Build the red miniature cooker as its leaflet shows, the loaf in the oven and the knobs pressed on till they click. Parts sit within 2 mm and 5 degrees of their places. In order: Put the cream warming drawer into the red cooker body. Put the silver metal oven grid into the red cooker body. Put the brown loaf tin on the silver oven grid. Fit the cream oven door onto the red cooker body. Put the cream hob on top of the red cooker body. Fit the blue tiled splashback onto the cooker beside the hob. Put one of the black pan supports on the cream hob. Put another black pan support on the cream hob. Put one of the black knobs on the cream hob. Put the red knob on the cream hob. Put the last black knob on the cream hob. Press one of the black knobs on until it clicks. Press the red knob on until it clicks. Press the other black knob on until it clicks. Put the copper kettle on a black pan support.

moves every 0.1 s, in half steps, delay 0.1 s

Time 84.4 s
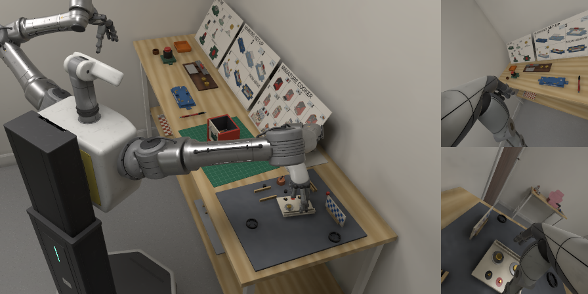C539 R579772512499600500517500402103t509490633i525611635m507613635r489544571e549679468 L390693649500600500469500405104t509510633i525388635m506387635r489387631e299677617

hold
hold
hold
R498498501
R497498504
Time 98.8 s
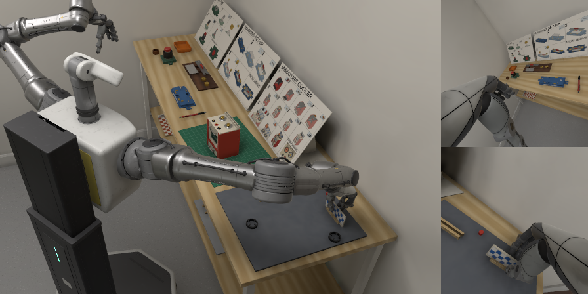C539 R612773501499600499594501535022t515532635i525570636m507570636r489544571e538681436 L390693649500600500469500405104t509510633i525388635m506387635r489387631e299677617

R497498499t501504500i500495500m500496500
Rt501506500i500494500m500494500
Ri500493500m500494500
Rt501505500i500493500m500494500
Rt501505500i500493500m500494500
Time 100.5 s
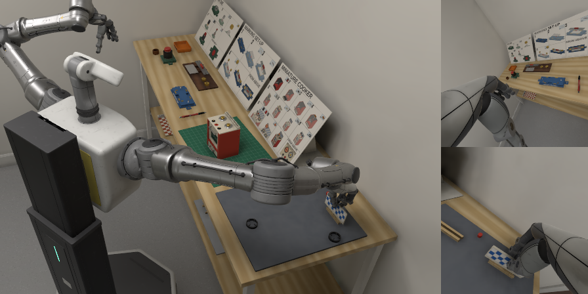C539 R612768501499600499594501535000t517541634i526557636m507558635r489544565e537680434 L390693649500600500469500405104t509510633i525388635m506387635r489387631e299677617

R500488500
hold
Rt501508497r500501499
hold
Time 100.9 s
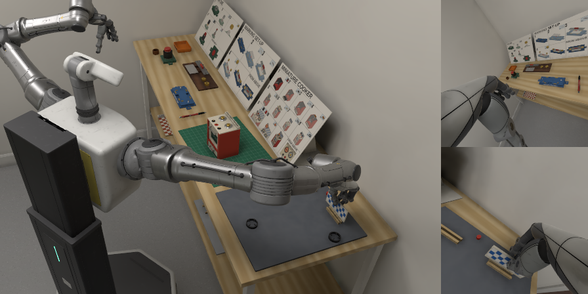C539 R612766502499600499594501535000t517541635i526557636m507558635r489545562e536680433 L390693649500600500469500405104t509510633i525388635m506387635r489387631e299677617

R491490504
R481476516
R469460531
R453448550
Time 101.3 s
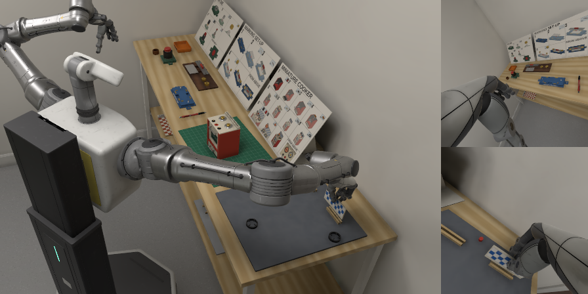C539 R609763504499600500594501535000t517541634i526557636m507558635r489545562e535679433 L390693649500600500469500405104t509510633i525388635m506387635r489387631e299677617

R442442562t500508498
R435442570
R430446575
R427452579500498500500t500508498
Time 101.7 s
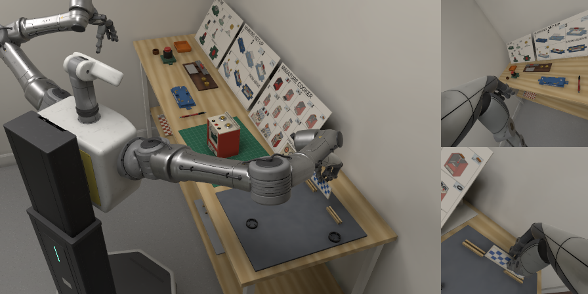C539 R597751518500600500594500535000t517541634i526557636m507558635r489545562e535678433 L390693649500600500469500405104t509510633i525388635m506387635r489387631e299677617

R425458582t500508498
R425462582t500508498e523482551
R425466582t500508497
R423468583500498500500t500508497
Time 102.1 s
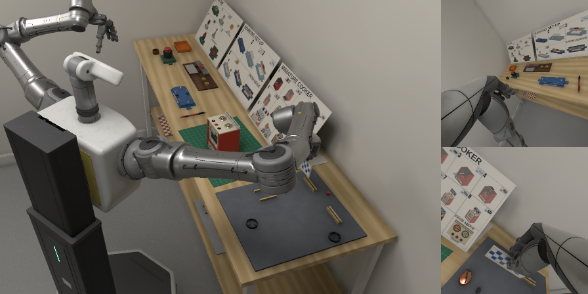C539 R581742536500600500593500536000t517541635i526557636m507558635r489545562e539675441 L390693649500600500469500405104t509510633i525388635m506387635r489387631e299677617

R423472583t500508497
R424474585499498498500t500508498
R423478583t500508498e519474591
R423482583t500508498
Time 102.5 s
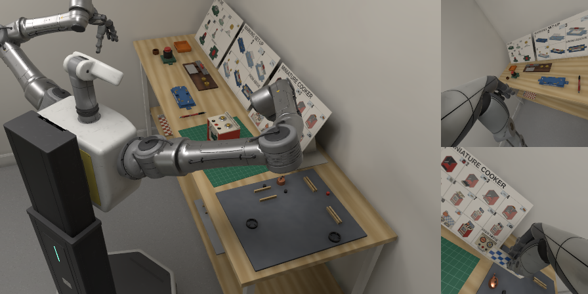C539 R564737554501600500593499537000t517541634i526557636m507558635r489545562e544671456 L390693649500600500469500405104t509510633i525388635m506387635r489387631e299677617

R423484583500498500500t500508497
R423486583t500508497
R423488583500498500500t500508497e497478611
R424492585t500508498
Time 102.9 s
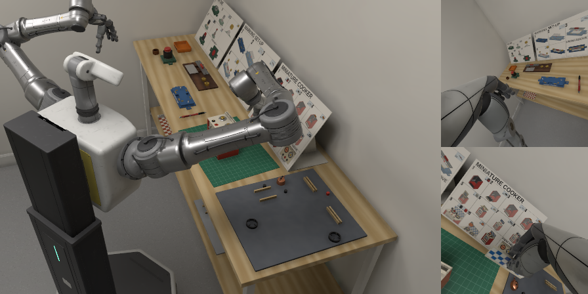C539 R547734573502600500593499538000t517541634i526557636m507558635r489545562e546666478 L390693649500600500469500405104t509510633i525388635m506387635r489387631e299677617

R424496585500498500500t500508498
R423500583t500508498
R430502575t499508498
R440504563t499508497
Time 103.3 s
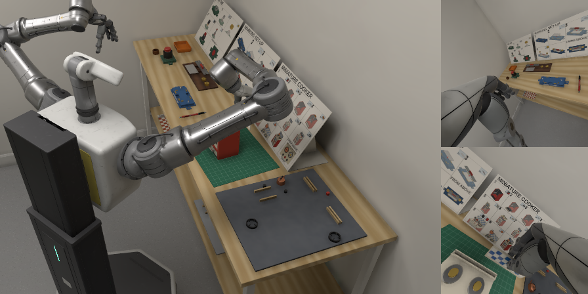C539 R530734592502600499592499539000t517541635i526557636m507558635r489545562e542663502 L390693649500600500469500405104t509510633i525388635m506387635r489387631e299677617

R455506545t499508497
R470506529t499508497
R485504514t499508498
R496500504t499508498
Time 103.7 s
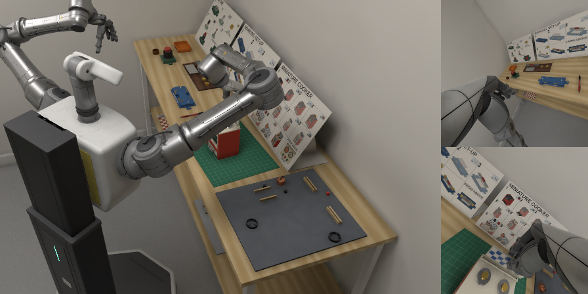C539 R520735601502600499592499539000t517541634i526557636m507558635r489545562e538663517 L390693650500600500469500405104t509510633i525388635m506387635r489387631e299677617

R501498497502500499500t499508498
Rt499508497
Rt499508497
Rt499508497
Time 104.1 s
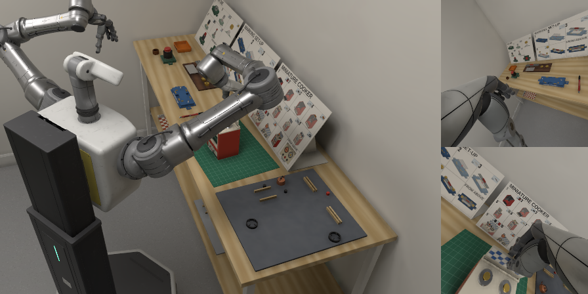C539 R520735602502600500592498538000t517541634i526557636m507558635r489545562e537663518 L390693649500600500469500405104t509510633i525388635m506387635r489387631e299677617

Rt499508498
R502500495t499508498
Rt499508498
Rt499508498
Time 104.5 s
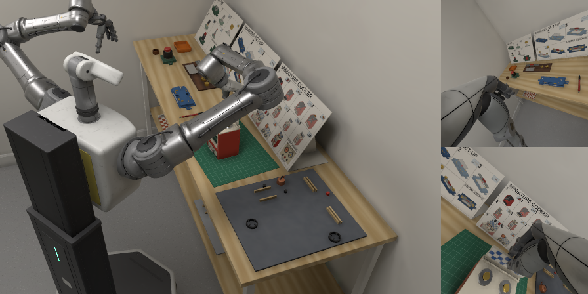C539 R520735601502600500592498539000t517541635i526557636m507558635r489545562e538663518 L390693649500600500469500405104t509510633i525388635m506387635r489387631e299677617

Rt499508497
Rt499508497
Rt499508497
R502500495t499508498
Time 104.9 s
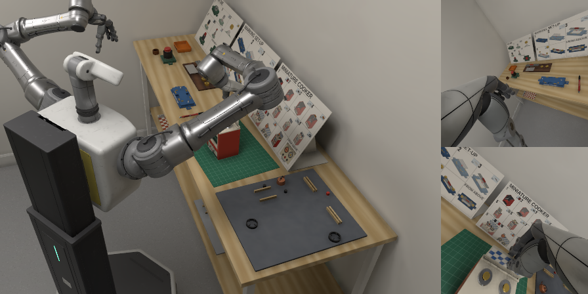C539 R521735601502600500592498539000t517541634i526557636m507558635r489545562e538663518 L390693649500600500469500405104t509510633i525388635m506387635r489387631e299677617

R502504495499500498500t499508498
R501506497t499508498e496498506
R501508497t499508497
R499508498t499508497
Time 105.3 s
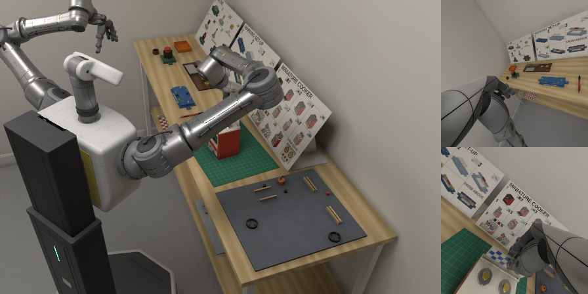C539 R521737601503600499592498539000t517541635i526557636m507558635r489545562e537663518 L390693649500600500469500405104t509510633i525388635m506387635r489387631e299677617

R501510497t499508497
R501510497t498508498
R500508496t498508498
Rt498508498
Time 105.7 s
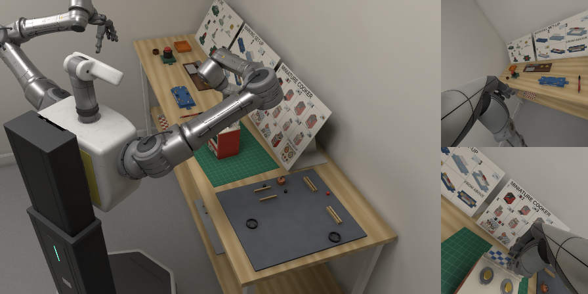C539 R521739601503600499592498538000t517541634i526557636m507558635r489545562e537664519 L390693649500600500469500405104t509510633i525388635m506387635r489387631e299677617

R498500496t498508498
Rt498508497
Rt498508497
R501498497t498508497
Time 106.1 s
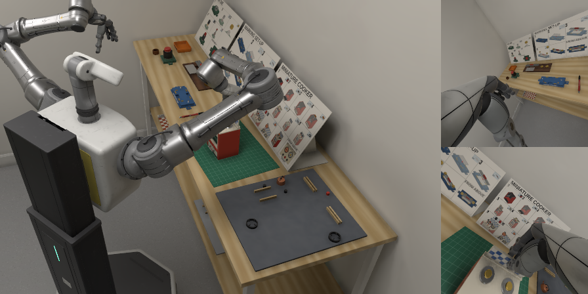C539 R521739601503600499592498539000t517541635i526557636m507558635r489545562e538664519 L390693649500600500469500405104t509510633i525388635m506387635r489387631e299677617

Rt498508498
Rt498507498i499496499m500498499
Rt499503500i500499500m500499500
Rt500499500i500500499m500501500
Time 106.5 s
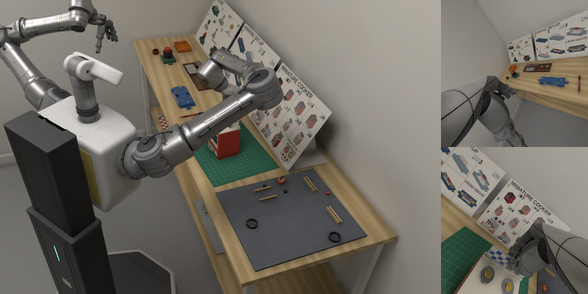C539 R521739601503600499592498539000t517541635i526557636m507558636r489545562e538664519 L390693649500600500469500405104t509510633i525388635m506387635r489387631e299677617

Ri500501500
Rt500499499
Ri500501500m500501500
Rt500498500i500502500m500503500
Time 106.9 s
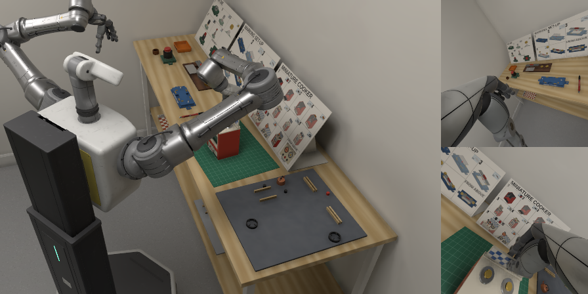C539 R521739601503600499592498539003t517540634i526559636m507559636r489545562e538664519 L390693649500600500469500405104t509510633i525388635m506387635r489387631e299677617

hold
Ri500503500r500499501
Rt500500499r500499505
Rt500501500r500499506
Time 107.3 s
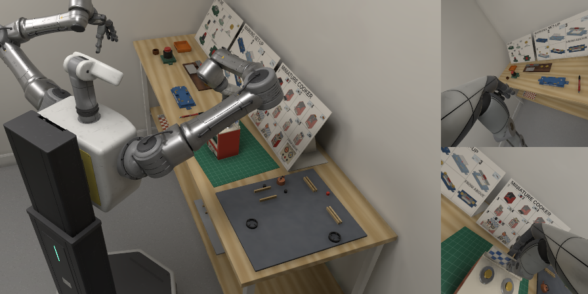C539 R521739601503600499592498539007t516538635i526561636m507562636r489545562e538664519 L390693649500600500469500405104t509510633i525388635m506387635r489387631e299677617

Rr500499506
Rr500499505
hold
hold
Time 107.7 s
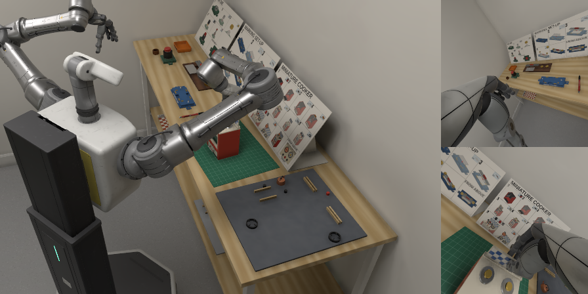C539 R521739601503600499592498539007t517539635i526562636m507562636r489543570e538664519 L390693649500600500469500405104t509510633i525388635m506387635r489387631e299677617

R501486497
R501474497
R500468496
R500468496
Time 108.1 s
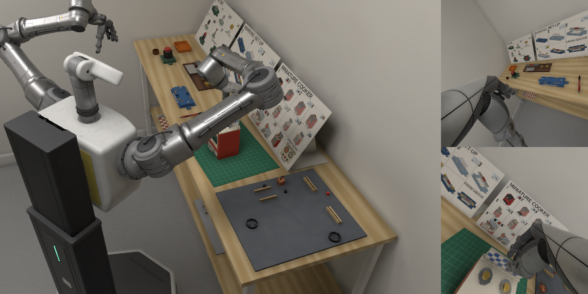C539 R521736601503600499592498539007t517539635i526562636m507562636r489543571e537663518 L390693649500600500469500405104t509510633i525388635m506387635r489387631e299677617

R501478497
R501492497
hold
hold
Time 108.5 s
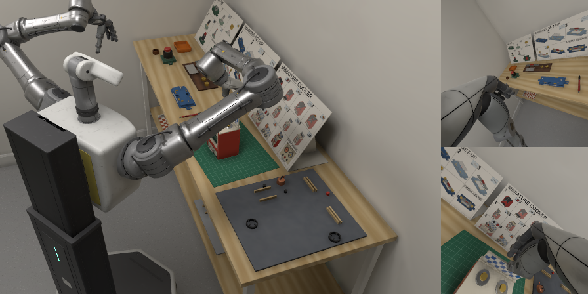C539 R521732601503600499592498539007t517539635i526562636m507562636r489543571e537662517 L390693649500600500469500405104t509510633i525388635m506387635r489387631e299677617

Rt500498500i500503500m500499499
Rt498488502i499515503m499492492
Rt495471503i497532503m498482473
Rt494459499i494541499m499485456
Rt494463496i494534496m500495457
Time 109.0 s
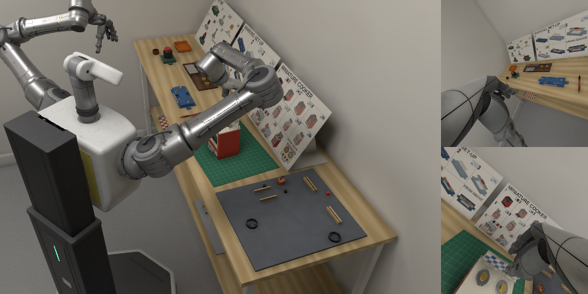C539 R521733601503600499592498539022t514527637i525578639m506552625r489543571e537662517 L390693649500600500469500405104t509510633i525388635m506387635r489387631e299677617

Ri494520495m501501475
Ri496508498m501501491
Rm501501496
hold
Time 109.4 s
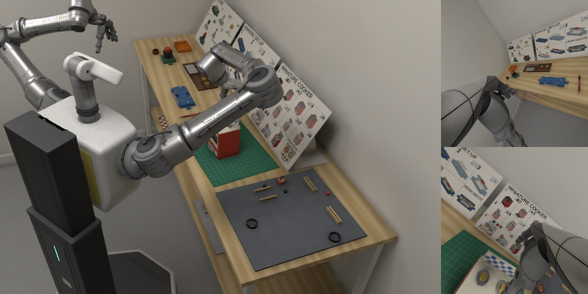C539 R521733601503600499592498539072t509491633i518612634m506546583r489543571e537662517 L390693649500600500469500405104t509510633i525388635m506387635r489387631e299677617

Rt500501500i499499500m500501498
R508498485t501506501i499497501
R520496468501502502500t501509501i499494501
R536496446503504501500t502511501i500493500
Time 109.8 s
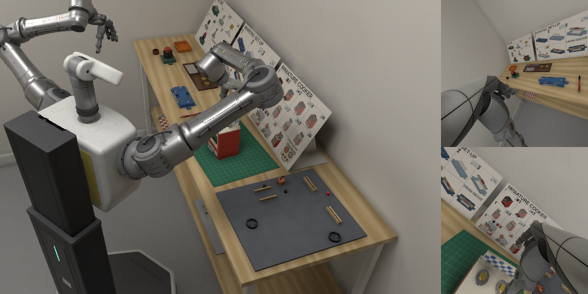C539 R521733600503600499592498539069t509492633i516608635m506547580r489543571e537662516 L390693650500600500469500405104t509510633i525388635m506387635r489387631e299677617

R549500424503504501500t502511500i500491500
R559506408504506503500t502510498i500491499
R564510404504508504500t502509495i500491496e522510391
R566514403505510502500t502509492i500490493
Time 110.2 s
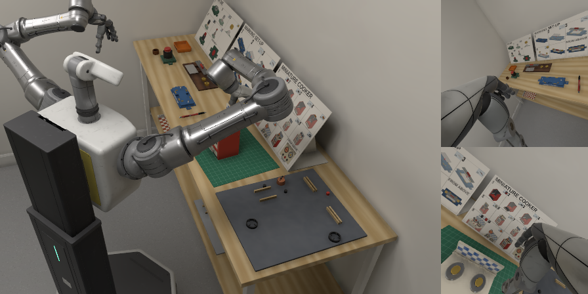C539 R532733585502600502594498535050t511506634i516598636m506547580r489543571e543663498 L390693649500600500469500405104t509510633i525388635m506387635r489387631e299677617

R566516403505512502500t502509490i500490490
R565520401506512504500t501504495i500496495
R563522402506512504500t501503496i500496495
R564524404505512502500t500500501i500499500
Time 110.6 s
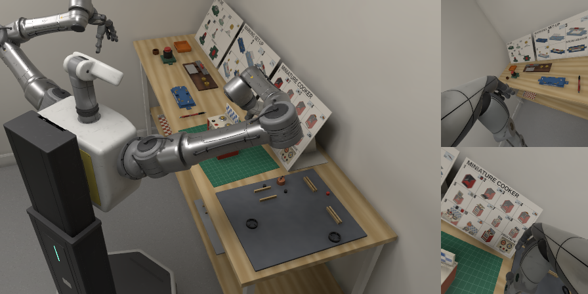C539 R546737564500600507596498527032t514517624i516585626m506547580r489543571e546667472 L390693649500600500469500405104t509510633i525388635m506387635r489387631e299677617

R564526404507514501500t500503502i501495500m500500498r500500499
R562528404508514503500t500501500i500499499m501500500r500500501
R562528404508514503500t500500501i500500499m500500501
R562530404507514501500t500502500i500498499m500500499r500500499
